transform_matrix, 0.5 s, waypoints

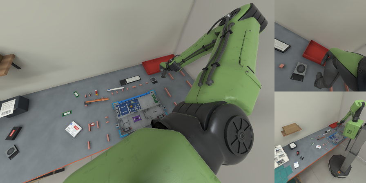R 456 -491 88, 2 -1 -100, 92 -39 3, 17, tips 17 24 106, 17 69 107, 6 43 74, -10 40 66. Base. Camera 109 -36 681, 44 -27 -86, -53 -85 0
matrix: 0.385 0.922 0.025 0.456 0.923 -0.385 -0.013 -0.491 -0.003 0.028 -1.000 0.088; gripper: 0.017; thumb: 0.017 0.024 0.106; index: 0.017 0.069 0.107; middle: 0.006 0.043 0.074; ring: -0.010 0.040 0.066
base: 0.000 0.000 0.000

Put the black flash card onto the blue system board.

matrix: 0.385 0.922 0.027 0.456 0.923 -0.385 -0.013 -0.490 -0.002 0.030 -1.000 0.088; middle: 0.006 0.044 0.074
base: 0.070 -0.004 -0.113
